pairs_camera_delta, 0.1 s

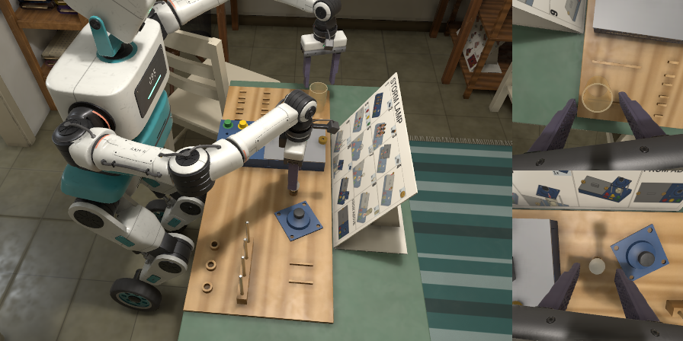R 106 15 1236, 2 64 77, -22 75 -62, 62. L 204 -289 1445, 2 64 77, -98 15 -10, 75. Base. Camera 1049, -2 -64 -77

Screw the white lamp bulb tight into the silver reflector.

R: position x=+1 y=+7 z=+11 rotation rx=-0.2 ry=+0.2 rz=-0.2 grip=-14 | L: position x=+0 y=+0 z=+0 | base forward=+0 left=+0 turn_left=+0.0
